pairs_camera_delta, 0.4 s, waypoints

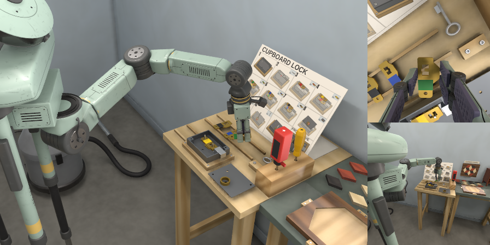R 210 38 1412, 15 78 61, -2 62 -79, 37. Base. Camera 932, 0 -82 -58

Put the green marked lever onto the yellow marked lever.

position x=-72 y=+3 z=+0 rotation rx=+0.6 ry=+24.8 rz=+25.1 grip=-11
